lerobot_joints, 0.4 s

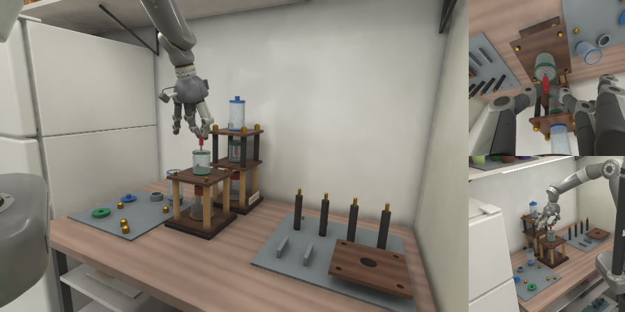R joints -10 22 31 100 -38 55 -60, 570 323 313, 28 8 -96, -12 99 4, 9, tips 0 -20 175, 30 106 172, 0 13 178, -30 100 175. Torso joints 802. Base. Camera 187 -419 417, 56 80 -21, 82 -57 2
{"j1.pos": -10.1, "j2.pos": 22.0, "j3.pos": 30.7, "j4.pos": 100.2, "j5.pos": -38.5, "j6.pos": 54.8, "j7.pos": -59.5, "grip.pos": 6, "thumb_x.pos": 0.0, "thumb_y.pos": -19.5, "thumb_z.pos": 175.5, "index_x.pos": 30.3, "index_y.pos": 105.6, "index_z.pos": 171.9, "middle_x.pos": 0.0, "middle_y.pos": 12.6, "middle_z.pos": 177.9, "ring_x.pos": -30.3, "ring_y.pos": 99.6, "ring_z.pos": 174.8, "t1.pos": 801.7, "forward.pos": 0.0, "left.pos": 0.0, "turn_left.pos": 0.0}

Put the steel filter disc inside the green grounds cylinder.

{"j1.pos": -10.4, "j2.pos": 22.6, "j3.pos": 30.3, "j4.pos": 101.1, "j5.pos": -38.8, "j6.pos": 53.1, "j7.pos": -58.3, "grip.pos": 0, "thumb_x.pos": 0.0, "thumb_y.pos": -12.5, "thumb_z.pos": 173.2, "index_x.pos": 30.3, "index_y.pos": 107.1, "index_z.pos": 171.2, "middle_x.pos": 0.0, "middle_y.pos": 1.4, "middle_z.pos": 173.4, "ring_x.pos": -30.3, "ring_y.pos": 99.4, "ring_z.pos": 175.0, "t1.pos": 801.7, "forward.pos": 0.0, "left.pos": 0.0, "turn_left.pos": 0.0}
